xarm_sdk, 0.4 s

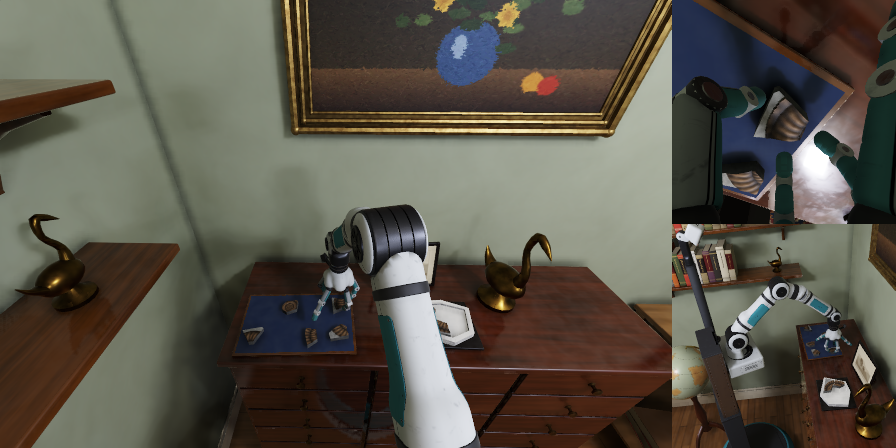R 646 -52 48, 0 0 -100, -65 -76 0, 62, tips 0 -40 146, 109 -35 132, 23 32 147, -23 32 147, -112 -37 129. Base. Camera 28 159 813, 78 -26 -57, -31 -95 0
arm.set_servo_cartesian([645.9, -51.8, 48.4, -179.9, 0.0, -40.9])
arm.set_gripper_position(336)
arm.move_thumb(0.0, -39.5, 146.3)
arm.move_index(109.4, -35.4, 132.4)
arm.move_middle(22.8, 31.6, 146.8)
arm.move_ring(-22.8, 31.9, 146.8)
arm.move_little(-112.4, -36.6, 129.1)
base.move(0.0, 0.0, 0.0)

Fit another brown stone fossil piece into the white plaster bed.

arm.set_servo_cartesian([645.8, -51.6, 36.0, -179.9, 0.0, -40.9])
arm.set_gripper_position(313)
arm.move_thumb(0.0, -37.0, 147.3)
arm.move_index(113.8, -36.9, 127.8)
arm.move_middle(21.3, 29.1, 146.8)
arm.move_ring(-21.3, 28.9, 146.9)
arm.move_little(-112.5, -36.7, 129.0)
base.move(0.1, 0.0, 0.0)
